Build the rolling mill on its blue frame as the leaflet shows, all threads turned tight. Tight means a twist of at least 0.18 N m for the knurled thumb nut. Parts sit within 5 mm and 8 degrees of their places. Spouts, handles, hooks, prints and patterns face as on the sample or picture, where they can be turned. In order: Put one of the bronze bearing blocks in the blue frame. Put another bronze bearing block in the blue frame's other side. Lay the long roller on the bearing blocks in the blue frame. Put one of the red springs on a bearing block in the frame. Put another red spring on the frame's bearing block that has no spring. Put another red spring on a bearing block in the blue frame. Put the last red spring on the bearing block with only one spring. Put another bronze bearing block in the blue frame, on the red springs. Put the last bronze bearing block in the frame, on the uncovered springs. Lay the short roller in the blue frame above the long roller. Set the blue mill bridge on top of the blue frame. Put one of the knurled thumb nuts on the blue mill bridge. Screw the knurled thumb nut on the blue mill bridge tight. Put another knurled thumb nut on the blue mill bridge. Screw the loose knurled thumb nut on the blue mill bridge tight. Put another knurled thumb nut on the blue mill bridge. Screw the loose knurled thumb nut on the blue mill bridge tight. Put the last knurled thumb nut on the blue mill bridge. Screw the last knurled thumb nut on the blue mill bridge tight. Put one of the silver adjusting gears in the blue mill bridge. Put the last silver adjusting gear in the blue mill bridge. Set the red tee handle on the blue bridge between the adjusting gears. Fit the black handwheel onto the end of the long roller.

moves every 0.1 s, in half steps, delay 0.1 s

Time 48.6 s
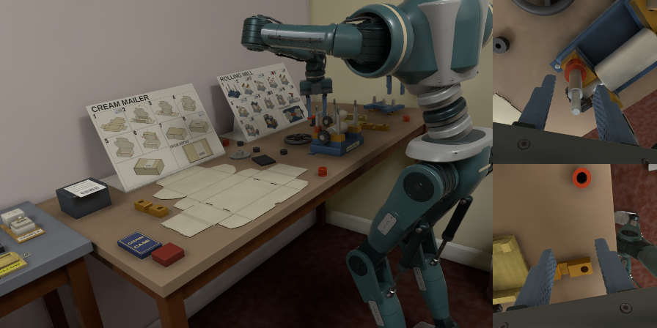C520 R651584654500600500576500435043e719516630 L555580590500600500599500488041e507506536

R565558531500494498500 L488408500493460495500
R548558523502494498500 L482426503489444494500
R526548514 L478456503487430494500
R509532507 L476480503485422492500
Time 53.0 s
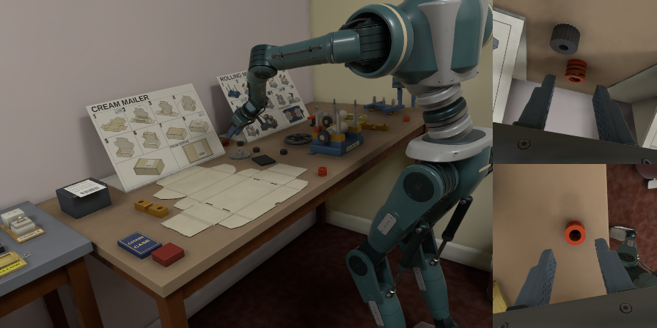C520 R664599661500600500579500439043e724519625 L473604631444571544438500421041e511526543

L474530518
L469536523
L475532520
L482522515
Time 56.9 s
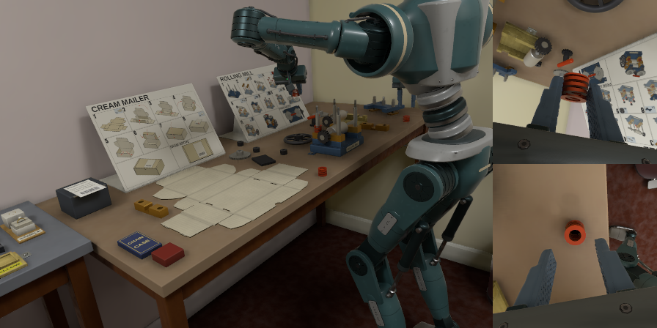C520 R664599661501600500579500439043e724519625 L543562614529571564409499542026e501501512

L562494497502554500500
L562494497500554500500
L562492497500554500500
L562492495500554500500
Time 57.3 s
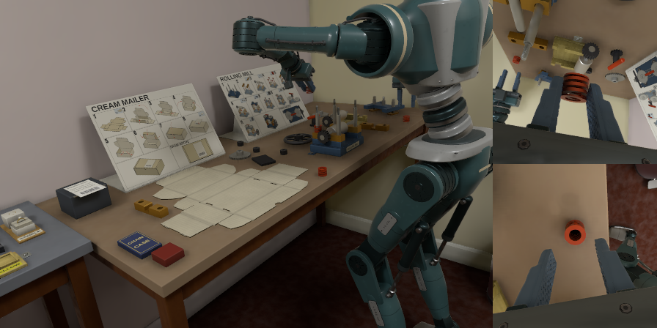C520 R663599661501600500579500439043e724519625 L556561614551571548432499573026e501508519

L562492493502556500500
L558492494502554500500
L556494494500554500500e519510560
L554494494500550500500
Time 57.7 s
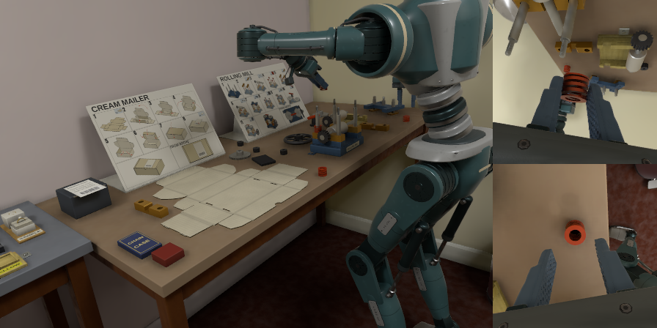C520 R663599661501600500579500439043e724519625 L567560612564571528461499592026e503512526

L542494496500540500500
L528496496500526500500
L514498498500514500500
hold
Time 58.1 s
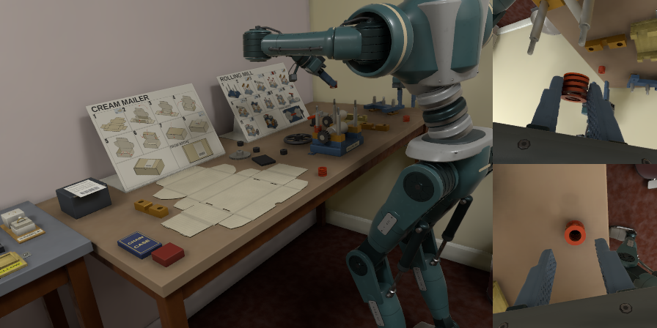C520 R664599661501600500579500439043e724519625 L575559611569571510487499599026e507514538

hold
hold
L498514500
L498530500
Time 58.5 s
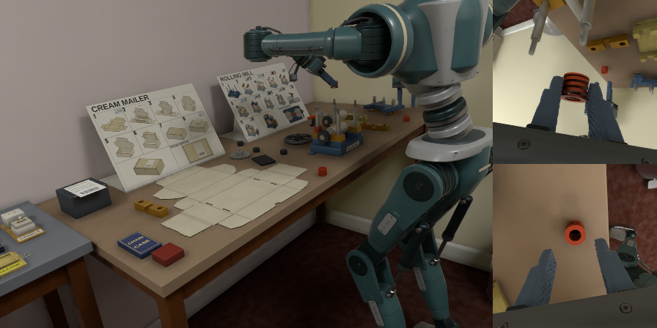C520 R664599661501600500579500439043e724519625 L575560611569572510487499599026e507514538

L498546500500500502500
L500556500
L500556500
L500550500
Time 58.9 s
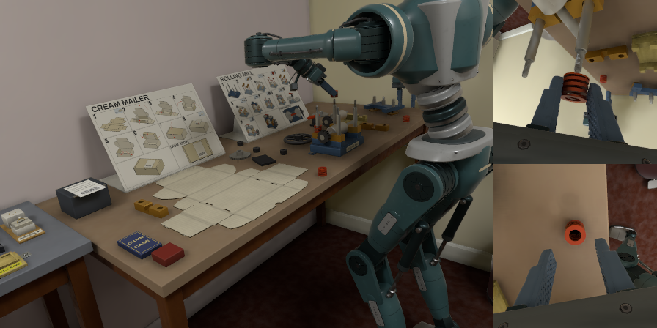C520 R664599661501600500579500439043e724519625 L575569612569572510487499599026e508518538

L500536498
L500524500
L500516500
L500512500
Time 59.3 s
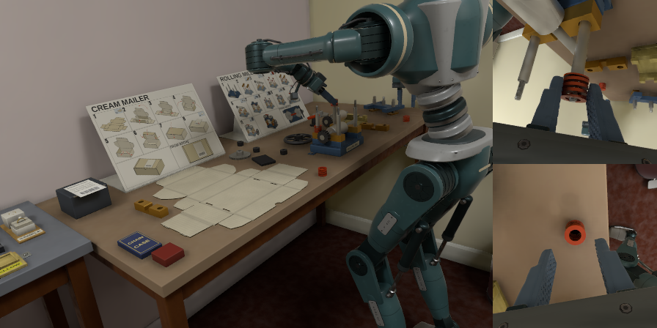C520 R664599661501600500579500439043e724519625 L575576612569572510487499599026e508522539

L500506500
hold
hold
L500508500
L500520500
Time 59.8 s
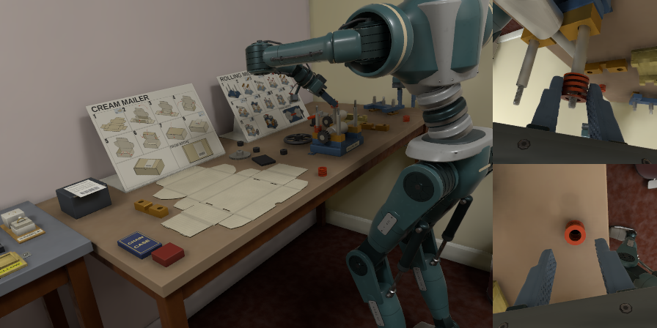C520 R664599661501600500579500439043e724519625 L575578612569572510487499599026e508523539

L500538500e502510502
L500550500
L500554500
L500548500
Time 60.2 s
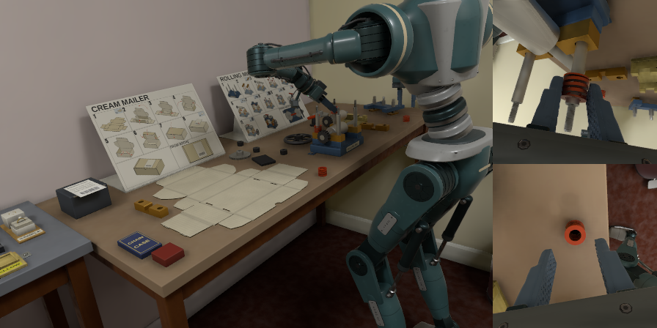C520 R664599661501600500579500439043e724519625 L575586612569572510487499599026e509528540

L500536498
L500524498
L500514500
L500510500
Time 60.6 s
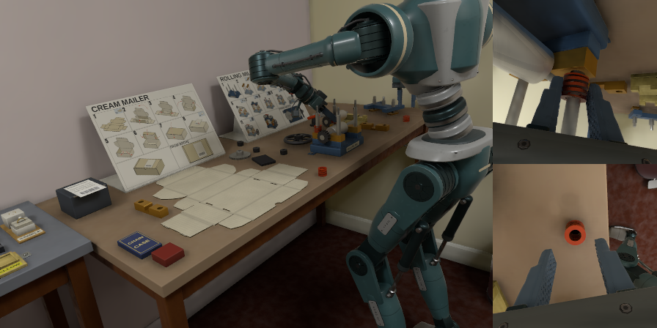C520 R664599661501600500579500439043e724519625 L575593611569572510487499599026e510530540

L500506500
hold
hold
L500502500
L500502500500500502514
